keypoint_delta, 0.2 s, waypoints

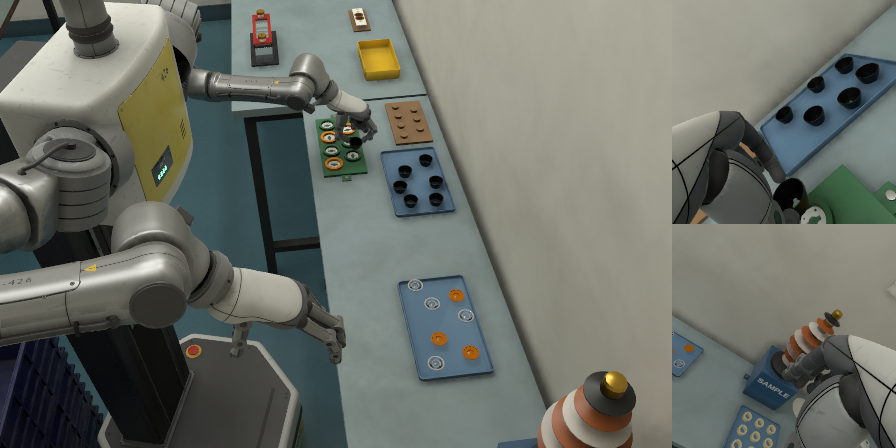R -84 679 466, 5 100 0, 100 -5 2, 104, tips 9 -10 133, 25 112 135, 7 113 135, -11 113 131. L 22 1059 1354, 6 100 0, -100 6 2, 17, tips 16 -27 122, 18 -72 124, 7 -48 68, -11 -46 60. Base. Camera 1920, -2 71 70, 100 3 0

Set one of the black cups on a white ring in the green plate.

R500500500 L493517500515500499484502500t500495499i501506498m500500500r500500500 B500500500
